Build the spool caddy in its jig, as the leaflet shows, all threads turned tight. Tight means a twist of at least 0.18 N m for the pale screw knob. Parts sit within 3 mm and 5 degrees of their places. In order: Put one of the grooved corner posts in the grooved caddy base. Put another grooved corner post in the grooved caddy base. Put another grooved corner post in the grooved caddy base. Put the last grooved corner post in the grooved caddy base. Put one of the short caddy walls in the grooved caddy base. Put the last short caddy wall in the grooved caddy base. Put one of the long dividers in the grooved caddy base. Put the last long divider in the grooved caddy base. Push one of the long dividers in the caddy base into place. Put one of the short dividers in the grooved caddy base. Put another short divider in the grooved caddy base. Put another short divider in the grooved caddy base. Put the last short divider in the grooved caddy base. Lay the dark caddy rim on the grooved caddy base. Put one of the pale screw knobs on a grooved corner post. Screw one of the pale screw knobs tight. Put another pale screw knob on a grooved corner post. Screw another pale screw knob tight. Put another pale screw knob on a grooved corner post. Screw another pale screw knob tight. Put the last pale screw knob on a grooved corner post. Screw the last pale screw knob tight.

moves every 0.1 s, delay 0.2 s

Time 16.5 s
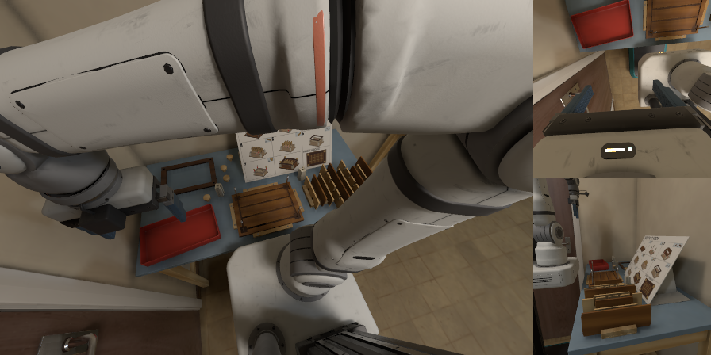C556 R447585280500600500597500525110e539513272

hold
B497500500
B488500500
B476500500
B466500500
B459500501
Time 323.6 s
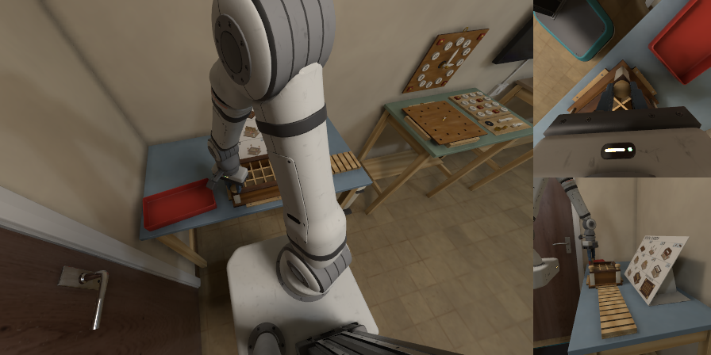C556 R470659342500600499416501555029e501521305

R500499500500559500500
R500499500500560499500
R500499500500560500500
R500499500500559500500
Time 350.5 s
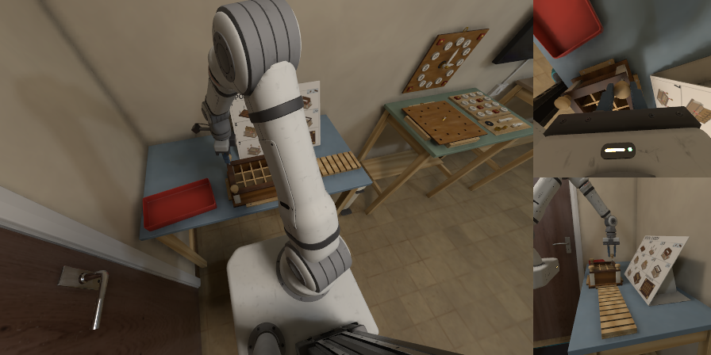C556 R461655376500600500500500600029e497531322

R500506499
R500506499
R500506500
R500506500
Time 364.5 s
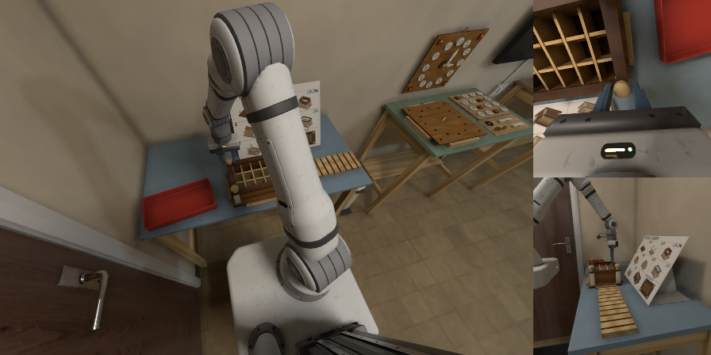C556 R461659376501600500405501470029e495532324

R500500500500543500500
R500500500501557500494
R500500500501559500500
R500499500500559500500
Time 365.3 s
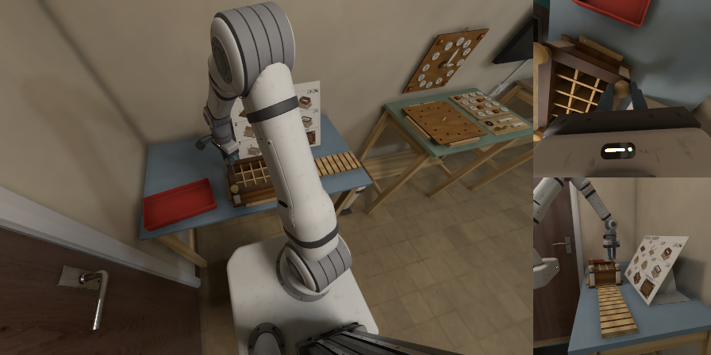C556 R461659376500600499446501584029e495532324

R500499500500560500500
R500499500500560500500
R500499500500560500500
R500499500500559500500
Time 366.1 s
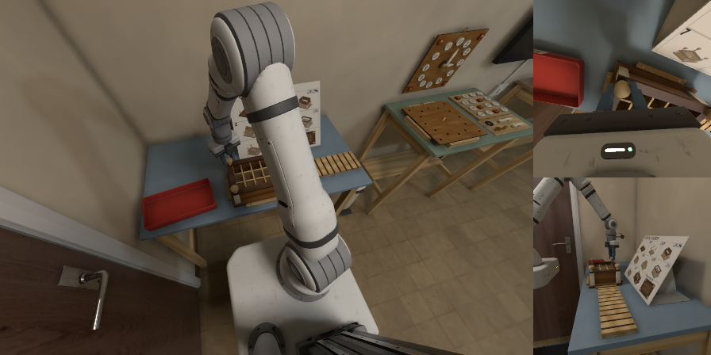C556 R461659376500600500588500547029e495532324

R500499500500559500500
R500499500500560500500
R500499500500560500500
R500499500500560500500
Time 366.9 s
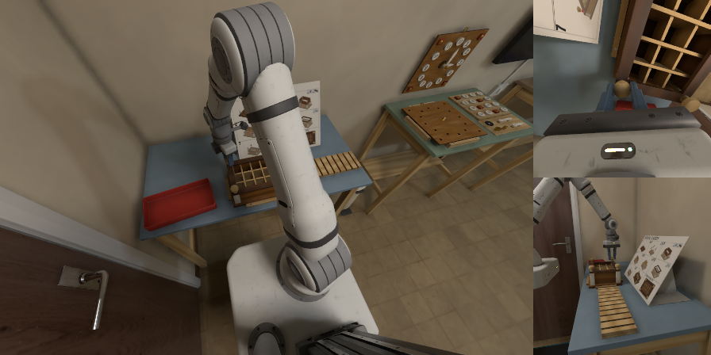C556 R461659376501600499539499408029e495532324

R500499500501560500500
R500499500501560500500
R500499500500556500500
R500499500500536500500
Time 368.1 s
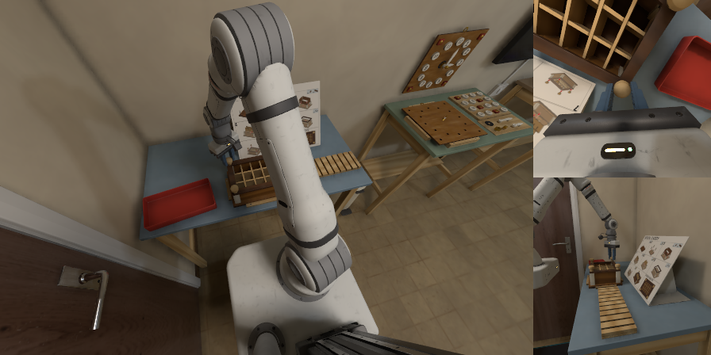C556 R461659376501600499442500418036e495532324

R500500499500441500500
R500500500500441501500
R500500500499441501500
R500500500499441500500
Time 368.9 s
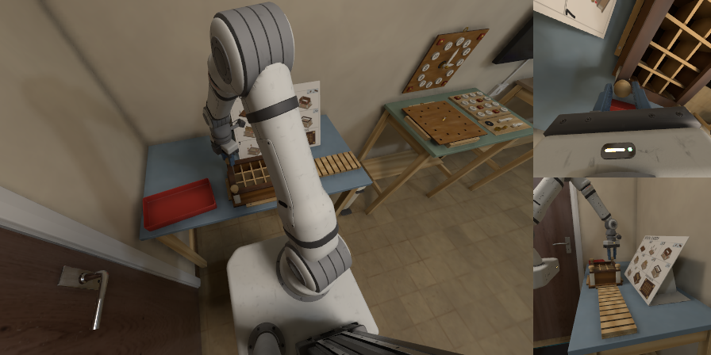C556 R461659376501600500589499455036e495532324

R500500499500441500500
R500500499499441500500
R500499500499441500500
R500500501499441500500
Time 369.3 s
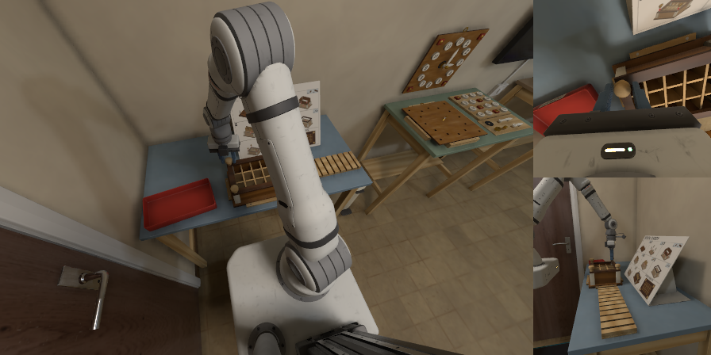C556 R461659376501600500597500525036e495532323

R500500500500441501500
R500500500500441501500
R500500500500442500500
R500500500500441500500
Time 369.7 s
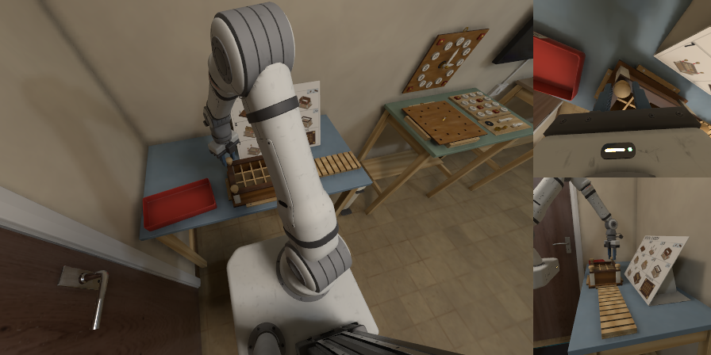C556 R461659376500600499547501588036e495532324

R500500499500441500500
R501499499500441500500
R500499500500441500500
R500500500500441500500
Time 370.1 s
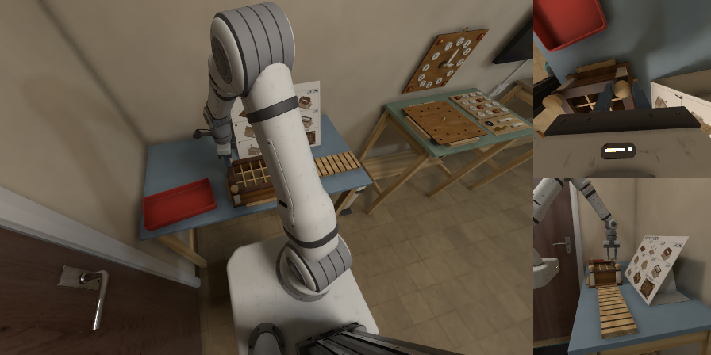C556 R461659376501600499468501595036e495532324

R500500500500442500500
R500500500500442500500
R500499500499441500500
R500500500499441500500
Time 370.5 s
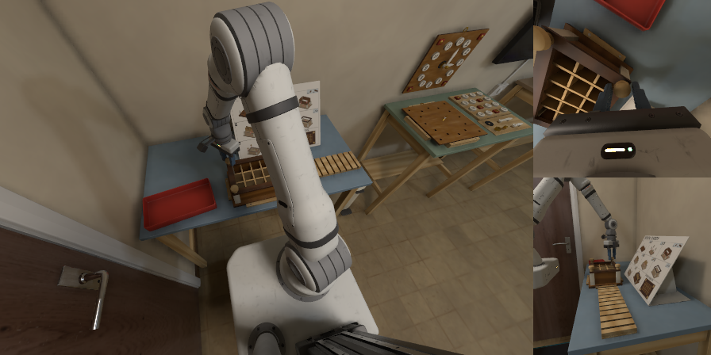C556 R461659376501600500405501532036e495532324

R500500500500445501488
R500500500500462501500
R500499500500486500500
R500500500500518500500
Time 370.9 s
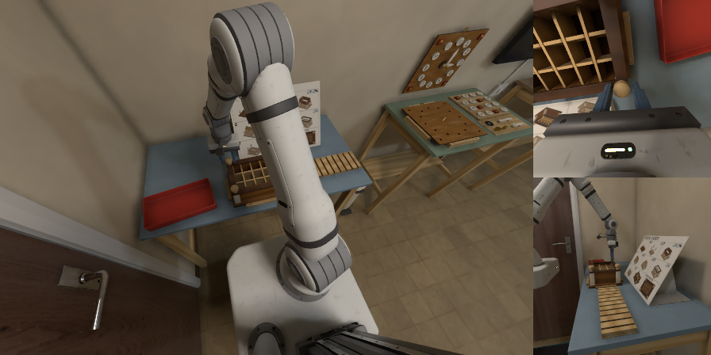C556 R461659376501600499404500471030e495532324

R500500500500543500500
R500500500500557500494
R500500500500560500500
R500500500500559499500
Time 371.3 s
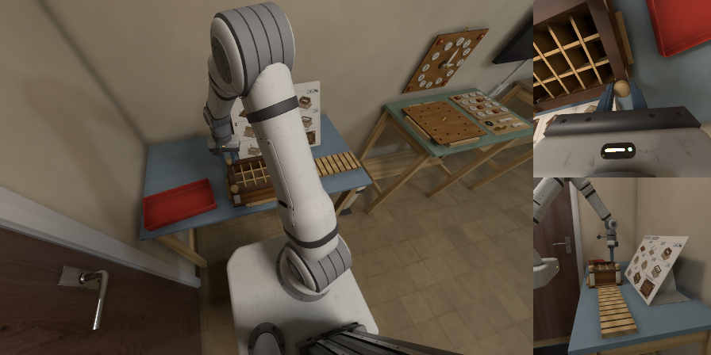C556 R461659376501600499401501517029e495532324

R500500500500559499500
R500500500500559499500
R500500500501560500500
R500500500501560500500
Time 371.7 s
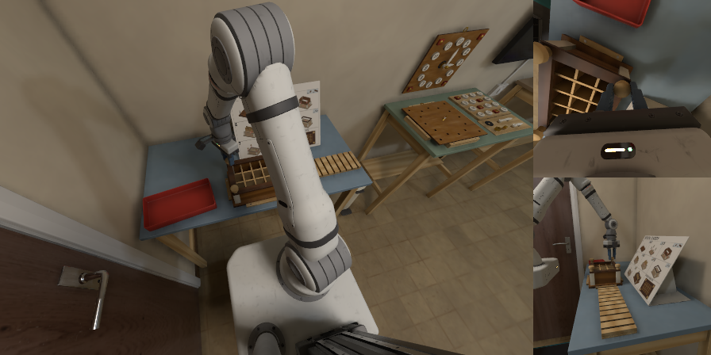C556 R461659376501600499445501584029e495532324

R500499500500560500500
R500499500500559500500
R500499500500559500500
R500499500500560500500
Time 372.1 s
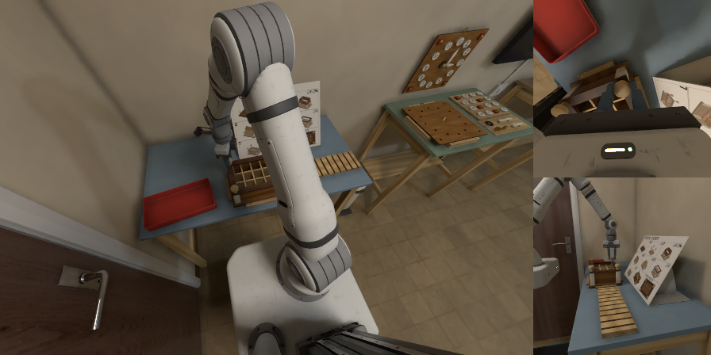C556 R461659376500600499535501594029e495532324

R500499500500560499500
R500499500500560499500
R500499500500559500500
R500499500501559500500
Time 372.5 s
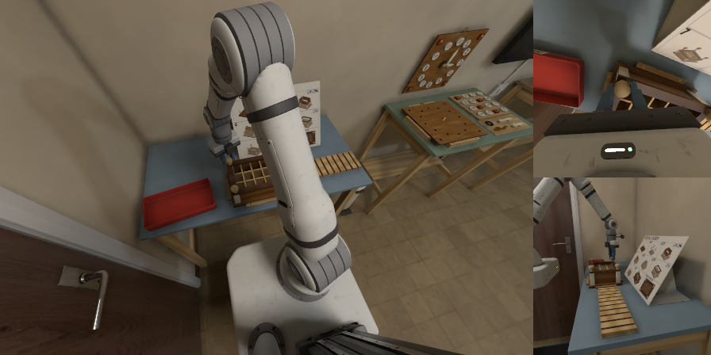C556 R461659376501600499588500547029e495532324

R500499500501559500500
R500499499500560500500
R500499499500560500500
R500499500500560500500
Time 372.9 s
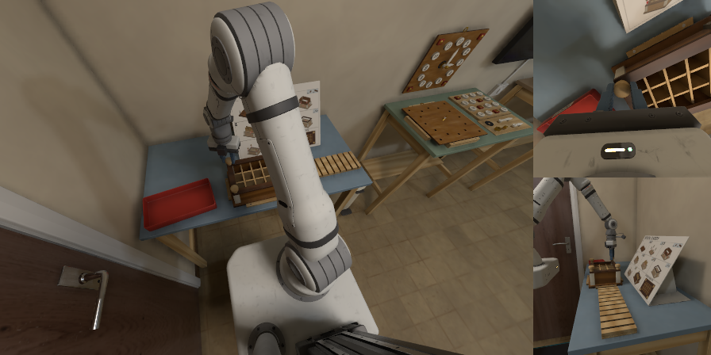C556 R461659376500600500590499457029e495532323

R500499500500559500500
R500499500500559500500
R500499500500560500500
R500499500500560499500
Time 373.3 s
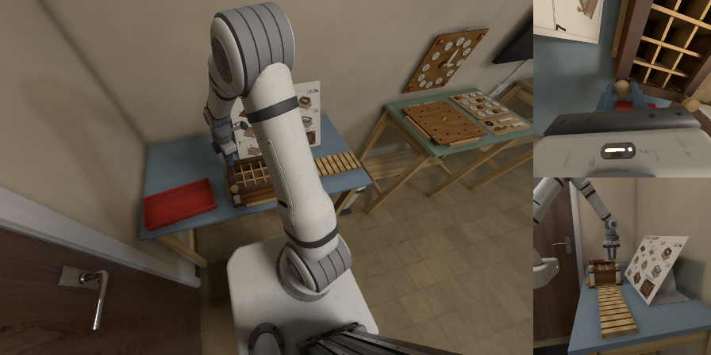C556 R461659376500600499530499405029e495532324

R500499500500560499500
R500499500501559500500
R500499500501556500500
R500499500500536500500
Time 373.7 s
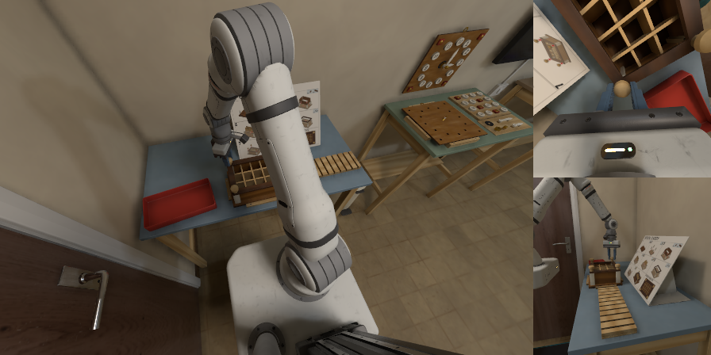C556 R461659376500600500450500414029e495532324

R500499500500515500500
hold
hold
R500499500500498500510
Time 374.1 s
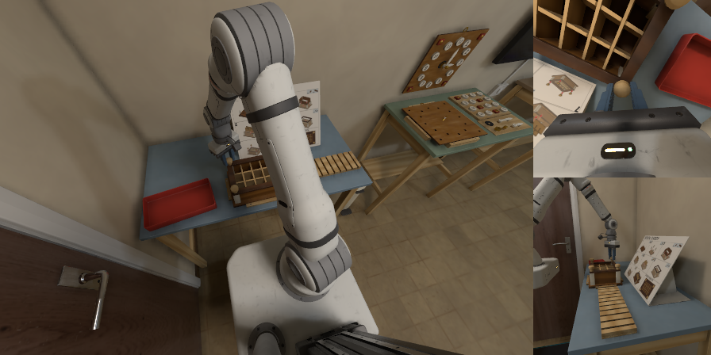C556 R461659376500600499432500427029e495532324

R500499500500493500507
R500499500500475500500
R500499499500455500500
R500500499500444500500
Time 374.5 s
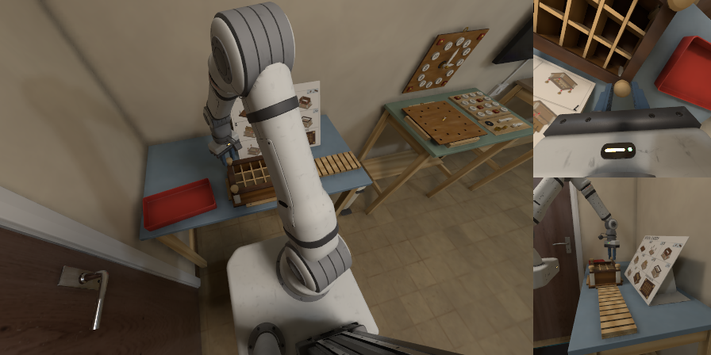C556 R461659376501600499443500418036e495532324

R500500500500441500500
R500500500500441500500
R500500500499441500500
R500500500499441500500
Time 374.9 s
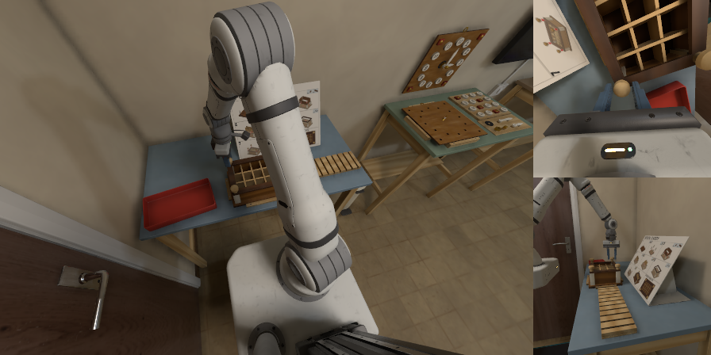C556 R461659376501600500519500402036e495532323

R500500500500441501500
R500500500500442501500
R500499499500442500500
R500500500500441500500
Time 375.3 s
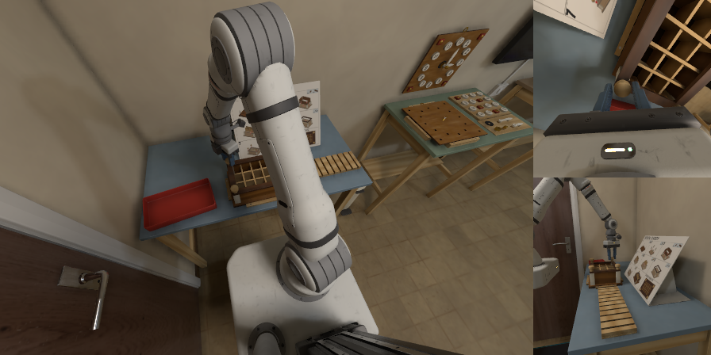C556 R461659376500600500584500446036e495532323

R500500500500441500500
R501500500499441500500
R500499500499441500500
R500500500500441500500
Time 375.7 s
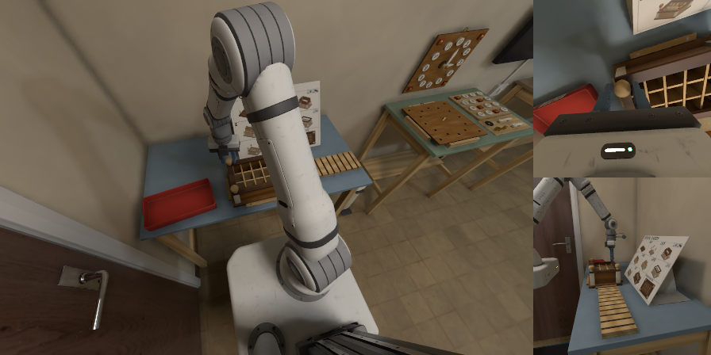C556 R461659376500600499594500535036e495532324

R500500500500441500500
R500500499500441500500
R500500500500442500500
R500500500500442501500
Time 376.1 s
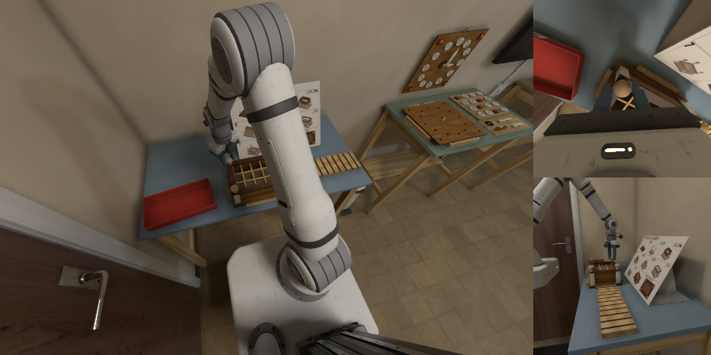C556 R461659376501600499547500588036e495532324

R500499500499441500500
R500499500499441500500
R500500500500441500500
R500500500500441501500
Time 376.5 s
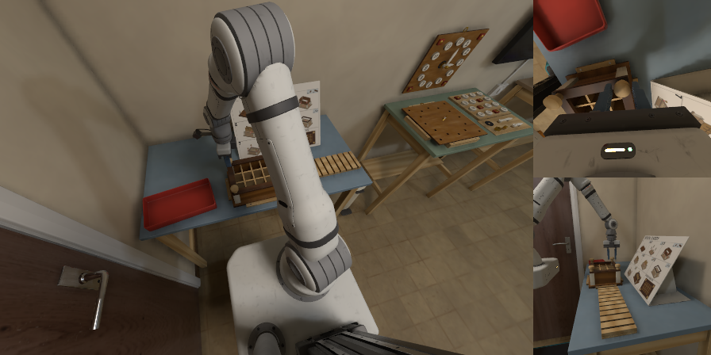C556 R461659376501600499459502591036e495532324

R500500500500441501500
R500500500500441500500
R500500500500441500500
R500500499500441500500
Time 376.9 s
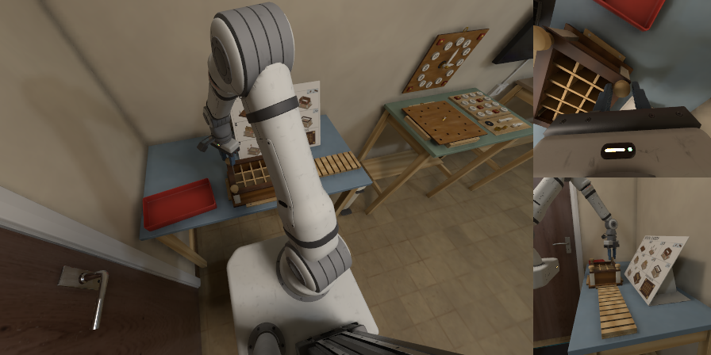C556 R461659376501600499409501541036e495532324

R501499500500445501486
R501499500500463500500
R500500500500486500500
R499500500500517500500
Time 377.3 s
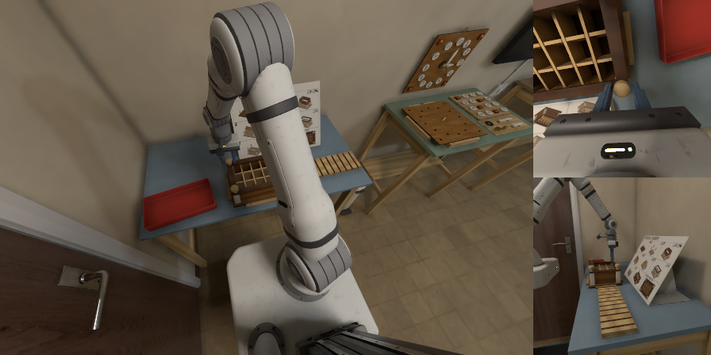C556 R461659376501600500405501470036e495532324

R500500500500541500500
R501500500500555500500
R500500499500558500500
R500500499500558500500
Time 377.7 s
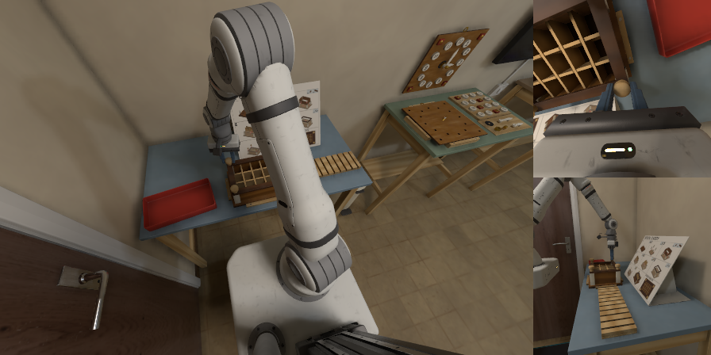C556 R461659376501600499403501525029e495532324

R500500499500557500500
R500500499500557500490
R500500499500557499500
R499500499500558499500
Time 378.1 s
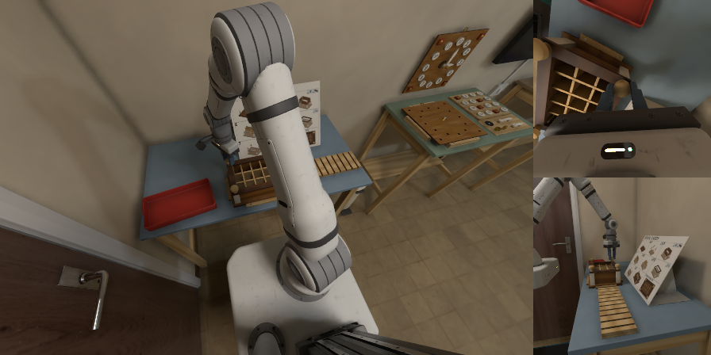C556 R461659376500600499450501587029e495532324

R499499499500558500500
R499499500500557500500
R499499500500557500500
R499499500500558500500
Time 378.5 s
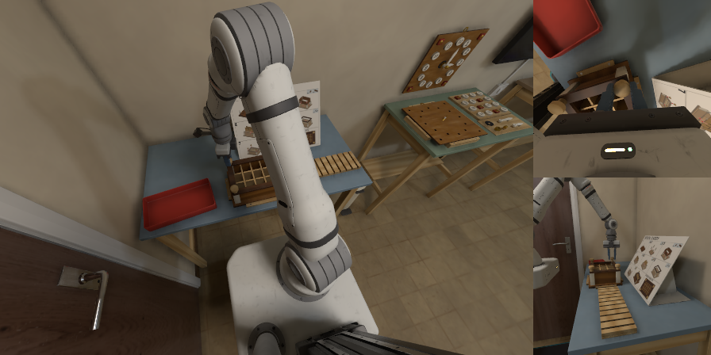C556 R461659376501600499518501598029e495532324

R499499500501558500500
R499499500501557500500
R499499500501557500500
R500499500500558500500
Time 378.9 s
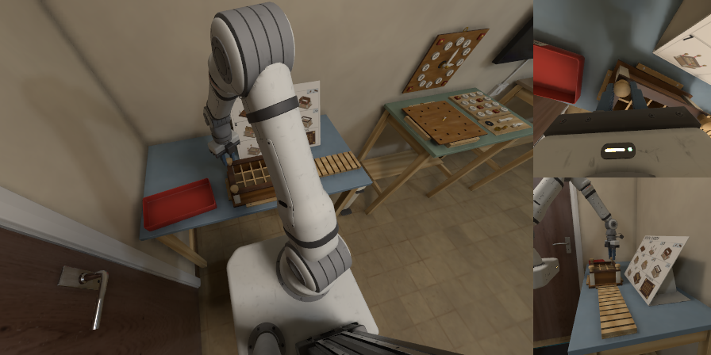C556 R461659376500600499583500556029e495532324

R500499500500558500500
R500499500500557499500
R500499500500556499500
R500499500500552499500
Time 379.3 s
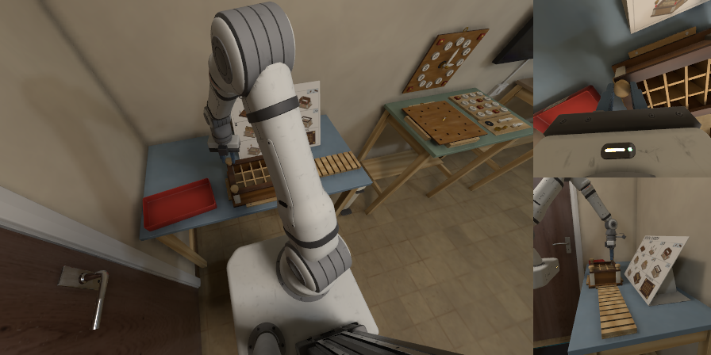C556 R461659376500600499595499470029e495532324

R500499500501547500500
R500499500501540500500
R500499500500535500500
R500499500500528500500
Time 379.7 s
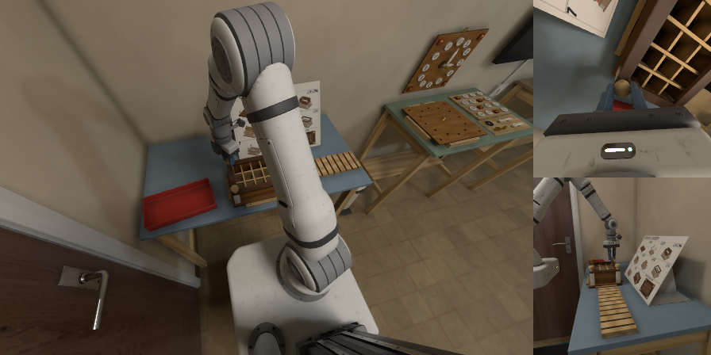C556 R461659376500600500560500420029e495532323

R500499500500522500500
R500500500500516500500
R500500500500512500500
R500500500500508500500
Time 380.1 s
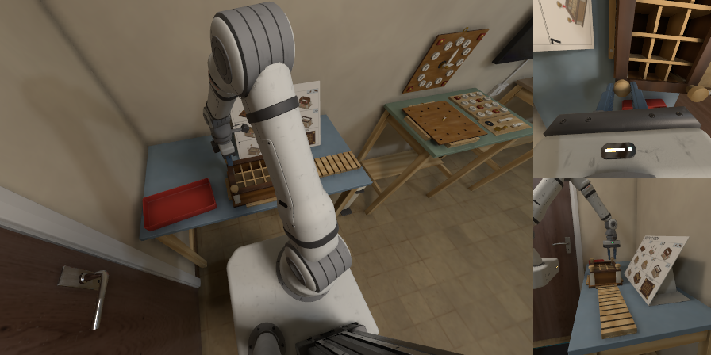C556 R461659376500600499535499406029e495532324

R500500500500505500500
R500500500500503500500
hold
hold
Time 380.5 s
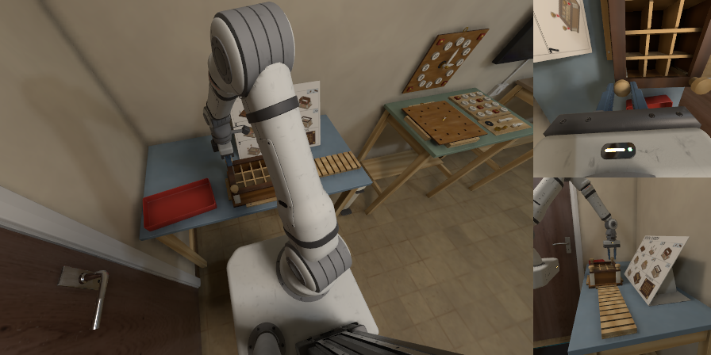C556 R461659376500600499530499405029e495532324

hold
hold
hold
R500501500
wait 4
R500501500500505500500
R500501500500514500500
R500501500500520500500
R500501500500521500500
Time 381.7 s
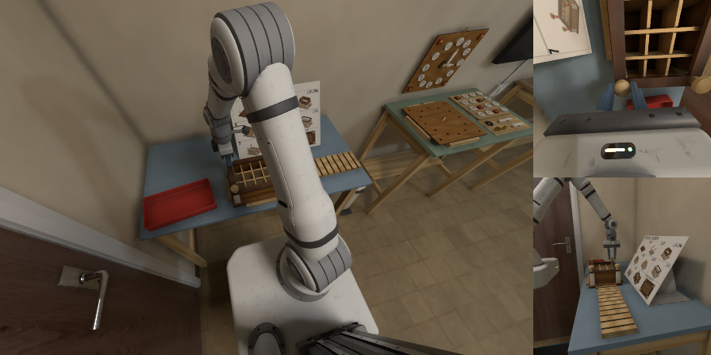C556 R461659376500600499526499403029e495532324

R500500500500518500500
R500500500500514500500
R500500500500510500500
R500500500500507500500
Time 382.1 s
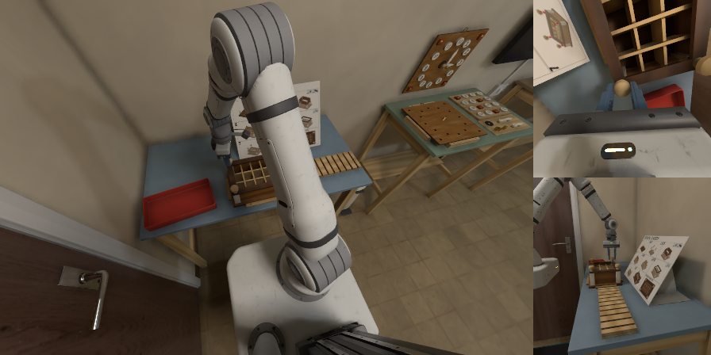C556 R461659376500600499498499400029e495532324

R501500500500505500500
hold
hold
R500500500500506499500
